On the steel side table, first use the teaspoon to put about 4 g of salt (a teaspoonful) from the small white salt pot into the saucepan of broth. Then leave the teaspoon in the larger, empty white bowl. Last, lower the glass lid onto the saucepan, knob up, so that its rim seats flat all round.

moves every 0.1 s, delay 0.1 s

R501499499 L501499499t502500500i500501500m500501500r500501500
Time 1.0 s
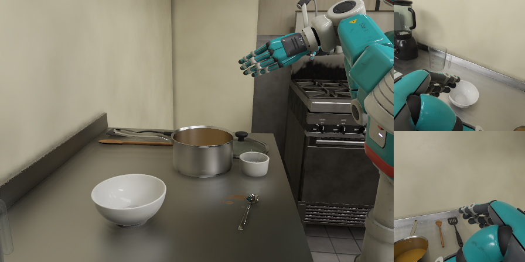C518 R577524503426542447434472570064t510492581i514569582m503570583r492570580l481569568e632564496 L529518409445549568575493566063t510508581i514431582m503430583r492430580l481431568e568524351

Lt500489501i500504501m500511500r500510500l500508504
Lt500479501i500513502m500521500r500519501l499512505
Lt499476500i500515501m499517501r500519500l498520506
Li500513500m500521494l500521503
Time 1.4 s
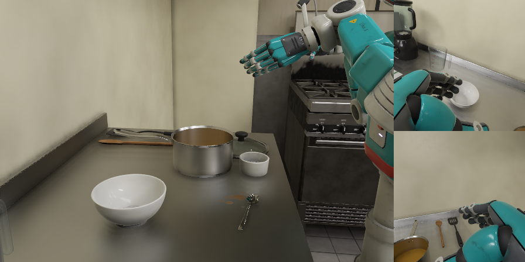C518 R577524502426542447434472570064t510492581i514569582m503570583r492570580l481569568e632564496 L529518409445549568575493566035t510490583i514442584m502448583r492447581l480444573e568523351

Li500510499m501520492l503520500
Lm501519490l506519497
Lm501516487l506516494
Lm500514485l505511494
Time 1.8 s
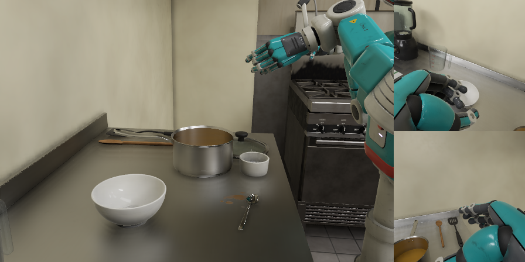C518 R577524502426542447434472570064t510492581i514569582m503570583r492570580l481569568e632564496 L529518409445549568575493566010t510481582i514452583m503471572r492452580l485469571e568523351

Lm500509487l503506495
Lm501503490l502505495
Lm500500492l501504495
Lm500498493l501503495
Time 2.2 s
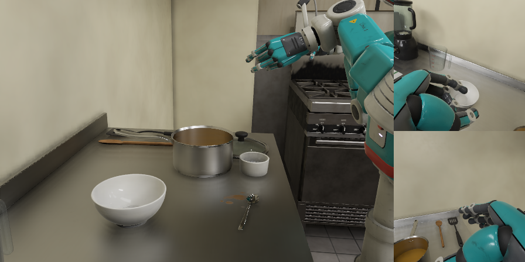C518 R577524502426542447434472570064t510492581i514569582m503570583r492570580l481569568e632564496 L529518409445549568575493566006t510481582i514452583m504479556r492452580l488477564e568523351

Ll501502495
Lm500499497l501502495
L502500499l501502494
L503500499l500501494
Ll500500495
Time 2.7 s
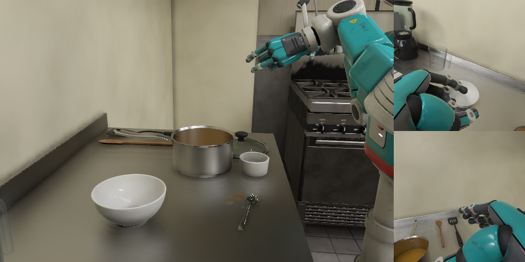C518 R577524502426542447434472570064t510492581i514569582m503570583r492570580l481569568e632564496 L529518409445549568575493566006t510481582i514452583m504478551r492452580l489481556e568524351

Ll500500495
L501499499l500500494
Ll500499494
R501501499 L501500499l499499495
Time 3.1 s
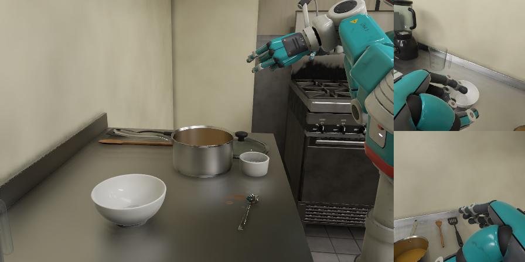C518 R577524502426542447434472570064t510492581i514569582m503570583r492570580l481569568e632564496 L529518409445549568575493566006t510481582i514452583m504478551r492452580l489480548e568523351

R501505499e498505500 L501504500l499498495e496512504
R501512500e497513501 L501512500l499498495e493526508
R501519500e497520501 L501520499e493536509
R501525500e497525497 L501525499e494540509
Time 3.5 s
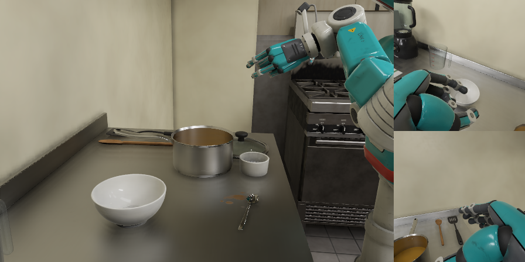C518 R577529503426542447434472570064t510492581i514569582m503570583r492570580l481569568e631569496 L529523409445549568575493566006t510481582i514452583m504478551r492452580l488478542e566533353

R502526499e497526496 L501526499e495539508
R502525499e497525497 L501525499e495537508
R501523499e498523499 L501523499e495534509
R501521499e498521501 L502521500e495532509
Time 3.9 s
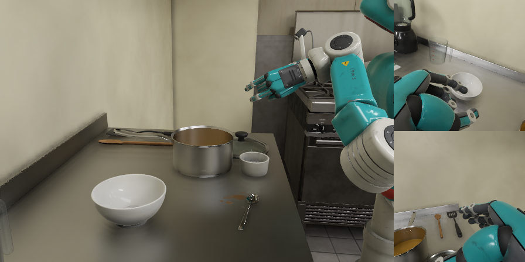C518 R577540503426542447434472570064t510492581i514569582m503570583r492570580l481569568e630580494 L529534409445549568575493566006t510481582i514452583m504478551r492452580l488478541e564549357

R501520499e497521501 L502520500e494532510
R502519499e496521502 L502519500e494533512
R502515499e496518506 L501515499e492530514
Re497510507 L501507499e493521514
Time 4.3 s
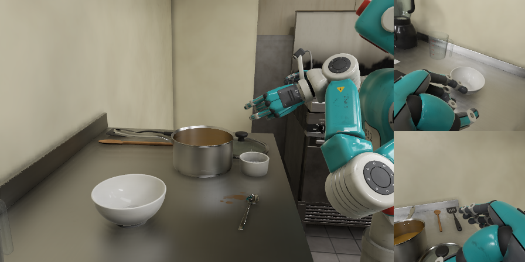C518 R577548502426542447434472570064t510492581i514569582m503570583r492570580l481569568e629589495 L529542409445549568575493566006t510481582i514452583m504478551r492452580l488478541e561562361

R501501500 Le496510510
hold
hold
hold
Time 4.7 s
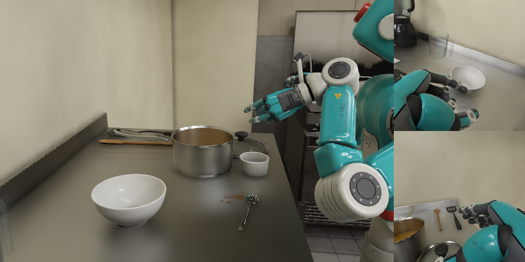C518 R577548503426542447434472570064t510492581i514569582m503570583r492570580l481569568e628589496 L529542409445549568575493566006t510481582i514452583m504478551r492452580l488478541e560564364

hold
L501502501497501500500
L500507504490505499500
L499515509478512498500
L499525513466519498500
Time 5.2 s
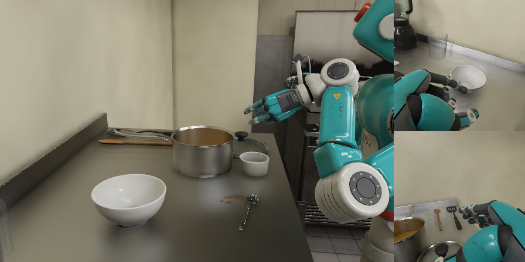C518 R577549503426542447434472570064t510492581i514569582m503570583r492570580l481569568e628589496 L529545410449557565578499562006t510481582i514452583m504478551r492452580l488478541e560563364

L499533514457524497500
L499540511452528495500
L499544507450531494500
L500543501451532493500
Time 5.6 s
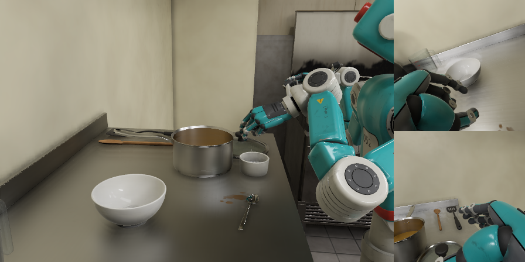C518 R577549503426542447434472570064t510492581i514569582m503570583r492570580l481569568e628589496 L528561415472591530595522522006t510481582i514452583m504478551r492452580l488478541e560562364

L501539495456530493500
L501532492464525493500e500495496
L501524493474519494500e499494498
L501513495486511496500
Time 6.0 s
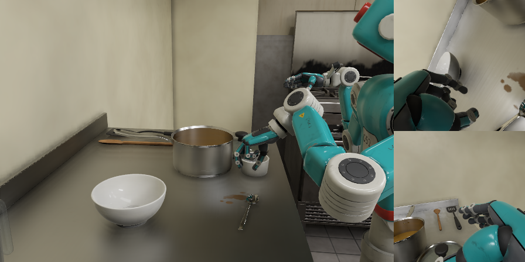C518 R577549503426542447434472570064t510492581i514569582m503570583r492570580l481569568e628589496 L528577412484597481595510472006t510481582i514452583m504478551r492452580l488478541e560560363

L501504497495504499500
L501500498499501500500
hold
hold
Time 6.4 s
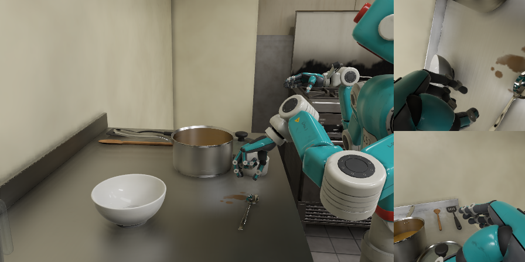C518 R577549503426542447434472570064t510492581i514569582m503570583r492570580l481569568e628589496 L529579411485595474593505465006t510481582i514452583m504478551r492452580l488478541e560560363

L501504497
L501510493
L500518488500501500500
L499523484500502500500
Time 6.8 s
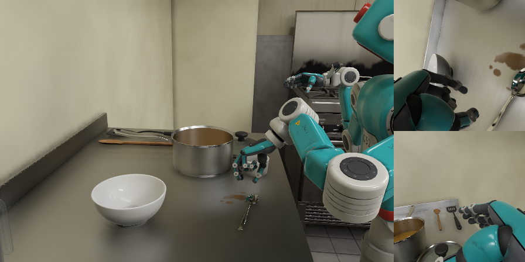C518 R577549503426542447434472570064t510492581i514569582m503570583r492570580l481569568e628589496 L528582409485595474593505465006t510481582i514452583m504478551r492452580l488478541e562561360

L499524485
L499522488
L499516492
L500509496500501500500
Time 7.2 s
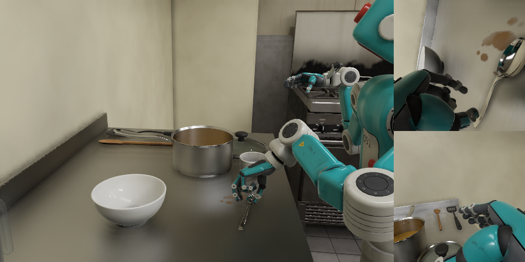C518 R577549502426542447434472570064t510492581i514569582m503570583r492570580l481569568e628589496 L528591404485596475593505463006t510481582i514452583m504478551r492452580l488478541e567565355

hold
hold
hold
L501501500
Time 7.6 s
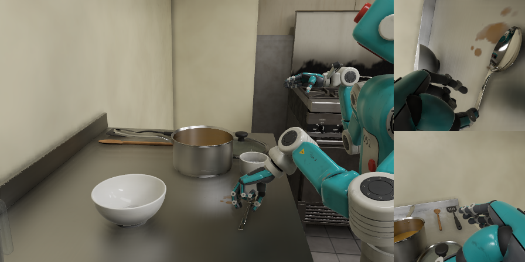C518 R577549503426542447434472570064t510492581i514569582m503570583r492570580l481569568e628589496 L527593403485595475592505462006t510481582i514452583m504478551r492452580l488478541e567565355

L501503500
L501505500501499501500
L501505500
L501504500
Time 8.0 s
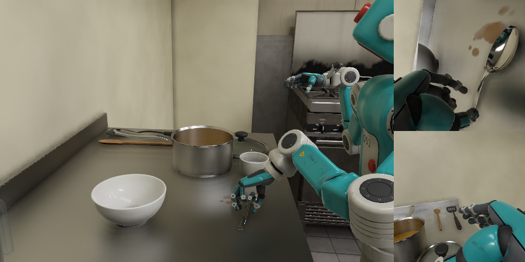C518 R577549503426542447434472570064t510492581i514569582m503570583r492570580l481569568e628589496 L527595404484596475593506463006t510481582i514452583m504478551r492452580l488478541e567566355

L501504500
L501504499
L501504499
L501504499
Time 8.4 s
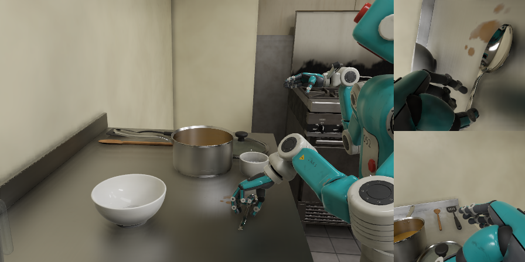C518 R577549503426542447434472570064t510492581i514569582m503570583r492570580l481569568e628589496 L527597404484596475593506463006t510481582i514452583m504478551r492452580l488478541e568567355

L501503499
L501503499
L501504499
L501499499t501500501
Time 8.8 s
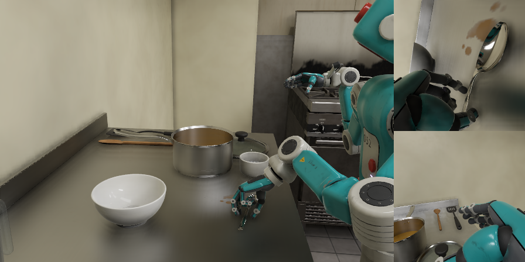C518 R577549503426542447434472570064t510492581i514569582m503570583r492570580l481569568e628589496 L528598404484596475593506463006t509481582i514452583m504478551r492452580l488478541e568567355

L500499499t502500501
hold
hold
hold
Lt502499499
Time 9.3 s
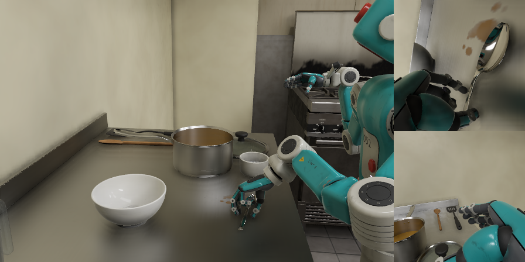C518 R577549503426542447434472570064t510492581i514569582m503570583r492570580l481569568e628589496 L527597404484596475593506463006t510481583i514452583m504478551r492452580l488478541e568567355

Lt501499499i500505500
Lt501498500i501507500
Lt501489499i500507499
Lt500489499i500508498
L501500499i500508498
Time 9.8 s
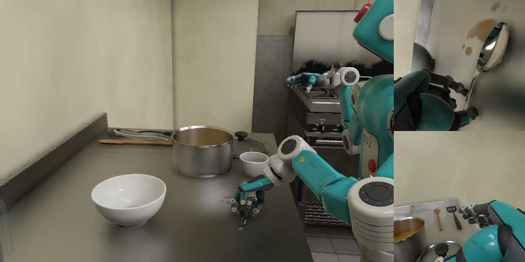C518 R577549503426542447434472570064t510492581i514569582m503570583r492570580l481569568e628589496 L527597404484596475593506463000t511475582i514459583m504478551r492452580l488478541e568567355

Lt500495499
Li499507498
Lt500497499i499506498
Li499504498
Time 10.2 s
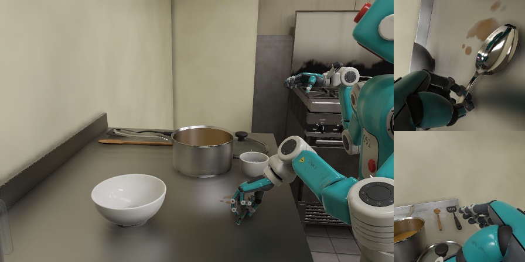C518 R577549503426542447434472570064t510492581i514569582m503570583r492570580l481569568e628589496 L527597404484596475593506463000t510472582i514465581m504477551r492452580l488478541e568567355

hold
Li500503499
hold
hold
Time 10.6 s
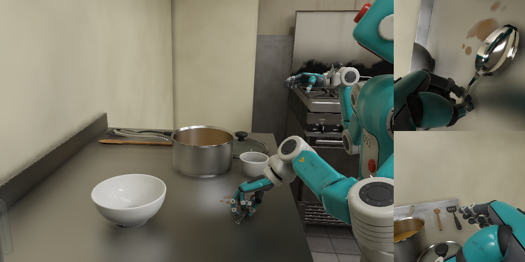C518 R577549503426542447434472570064t510492581i514569582m503570583r492570580l481569568e628589496 L527597404484596475593506463000t510472582i514466581m504477551r492452580l488478541e568567355

L501496500
L502491501
L502486502
L502484502
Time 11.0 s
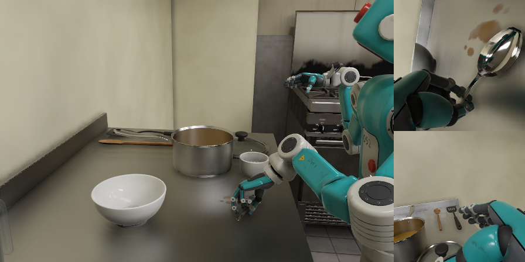C518 R577549503426542447434472570064t510492581i514569582m503570583r492570580l481569568e628589496 L528595404484596475593506463000t510472582i514466581m504477551r492452580l488478541e567566355

L503483504
L504483505
L503486505
L502489504
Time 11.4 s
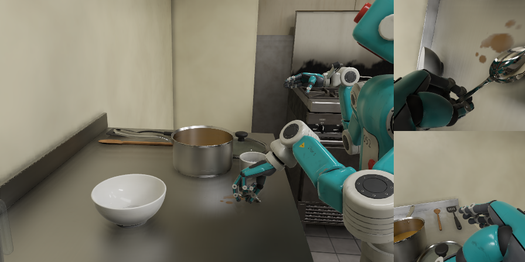C518 R577549503426542447434472570064t510492581i514569582m503570583r492570580l481569568e628589496 L528588406484596475593506463000t510472582i514466581m504477551r492452580l488478541e565564357

L502494502
hold
hold
Lm500499504r500505500
